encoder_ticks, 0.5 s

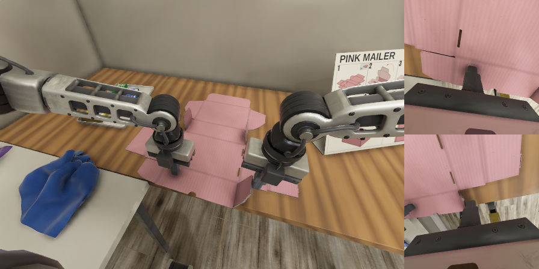R joints 106 28 -114 119 -85 64 -89, 344 -60 66, 0 9 -100, -7 -99 -9, 0. L joints 88 46 -106 120 -100 76 -109, 361 160 15, 1 1 -100, -7 -100 -1, 0. Torso joints 336. Base. Head 14 45. Camera 117 19 432, 69 17 -71, 24 -97 0
3250,2369,749,3405,1078,2773,1038,0,3053,2571,840,3410,907,2912,810,0,336,0,0,2048,2208,2560

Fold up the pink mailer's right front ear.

3187,2280,775,3344,1025,2686,1211,0,3041,2569,833,3402,900,2899,807,0,335,0,0,2048,2208,2560
